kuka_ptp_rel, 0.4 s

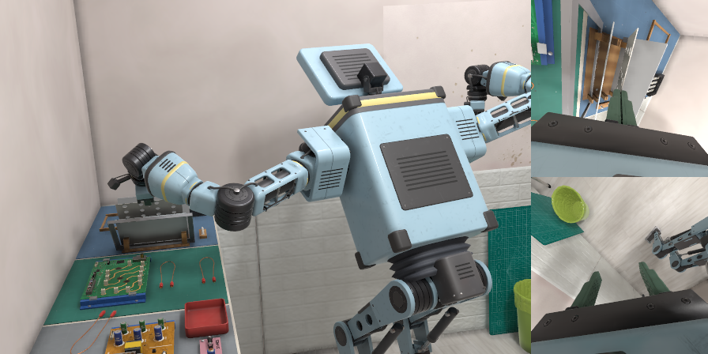R joints 93 136 -36 133 -53 97 142, 198 -471 1027, -1 0 -100, -74 68 0, 67. L joints 147 120 -87 88 -73 84 -134, 299 709 947, 64 -16 -75, 73 -17 66, 0. Torso joints 313. Base. Camera -1377 1008 1411, 90 -37 -24, -39 -92 -6

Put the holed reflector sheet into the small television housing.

R: PTP_REL {A1 -0.09, A2 -0.05, A3 0.13, A4 -0.08, A5 0.04, A6 0.04, A7 0.03}
L: PTP_REL {A1 0.61, A2 0.76, A3 8.69, A4 6.63, A5 0.94, A6 -3.94, A7 17.29}
L: GRIP(0.5)
